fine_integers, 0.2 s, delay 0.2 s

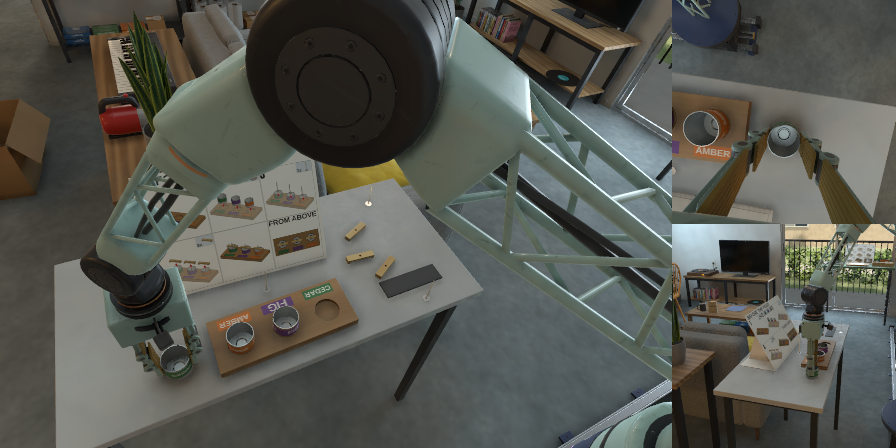R 608 663 49, 0 0 -100, -2 100 0, 56. Base. Camera 172 569 872, 59 -33 -73, -41 -91 8
60765,66326,4938,357,-31406,-21,5587,0,0,0

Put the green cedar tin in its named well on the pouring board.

60784,65191,9800,351,-31399,5,4634,-3,8,2
